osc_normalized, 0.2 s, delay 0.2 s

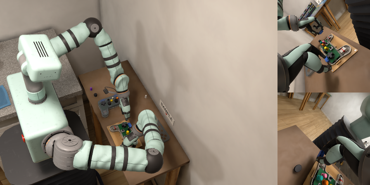R 330 -149 65, 0 0 -100, -100 -2 0, 13, tips 13 21 104, 13 57 105, 5 37 55. L 389 36 67, -2 1 -100, 2 100 1, 18, tips 12 -18 105, 12 -60 105, 5 -37 62. Base. Camera 4 -836 1452, 29 55 -78, 90 -44 3

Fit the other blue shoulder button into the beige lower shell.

[0.088, 0.094, 0.000, -0.004, -0.008, -0.547, 1.00, 0.000, 0.000, 0.000, 0.000, 0.000, 0.000, 0.000, 0.000, 0.000, -0.093, 0.328, -0.001, -0.003, -0.004, 0.017, 0.74, 0.001, -0.006, 0.000, -0.005, 0.003, 0.000, 0.000, 0.001, 0.005, 0.000, 0.000, 0.000]
